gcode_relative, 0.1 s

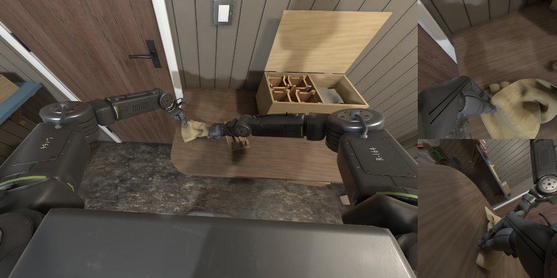R 509 -2 21, 27 11 -96, 9 99 14, 0, tips 12 37 105, 21 38 104, 5 43 106, -8 35 48, -18 34 43. L 578 148 32, -41 -38 -83, -88 -7 47, 0, tips 14 -34 106, 16 -43 106, 5 -37 105, -8 -36 47, -18 -35 43. Base. Head 3 57. Camera 124 4 611, 54 3 -84, 5 -100 0

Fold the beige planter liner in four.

T1 G91 G1 X-0.1 Y0.2 Z4.1
T1 M100 (ring) -0.9 1.5 -1.6
T1 M100 (little) -0.5 1.6 -0.4
T2 G91 G1 X0.0 Y-0.9 Z5.1
